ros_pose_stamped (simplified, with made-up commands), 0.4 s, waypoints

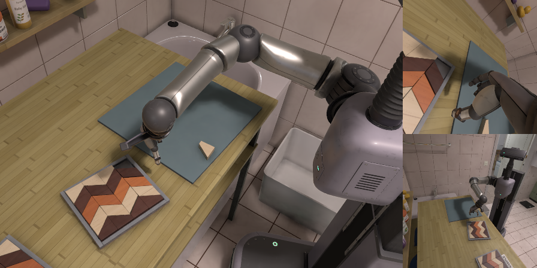R 519 -10 869, -18 12 -98, 53 -82 -20, 41, tips 13 3 104, 13 76 106, 6 36 62, -8 34 55. Base. Camera 350 564 1618, 6 -66 -75, -98 -18 8
pose: {position: {x: 0.5190, y: -0.0095, z: 0.8686}, orientation: {x: -0.952, y: -0.285, z: 0.071, w: 0.086}}
gripper: {position: 0.0407}
thumb: {thumb_x: 0.0131, thumb_y: 0.0028, thumb_z: 0.1042}
index: {index_x: 0.0126, index_y: 0.0761, index_z: 0.1056}
middle: {middle_x: 0.0056, middle_y: 0.0361, middle_z: 0.0616}
ring: {ring_x: -0.0082, ring_y: 0.0337, ring_z: 0.0547}
base: {forward: 0.0000, left: 0.0000, turn_left: 0.000}

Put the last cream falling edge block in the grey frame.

pose: {position: {x: 0.4197, y: -0.0784, z: 0.8586}, orientation: {x: -0.852, y: -0.507, z: 0.125, w: -0.043}}
gripper: {position: 0.0412}
thumb: {thumb_x: 0.0130, thumb_y: 0.0029, thumb_z: 0.1042}
index: {index_x: 0.0129, index_y: 0.0763, index_z: 0.1051}
middle: {middle_x: 0.0056, middle_y: 0.0361, middle_z: 0.0626}
ring: {ring_x: -0.0082, ring_y: 0.0336, ring_z: 0.0555}
base: {forward: -0.0001, left: 0.0003, turn_left: 0.000}
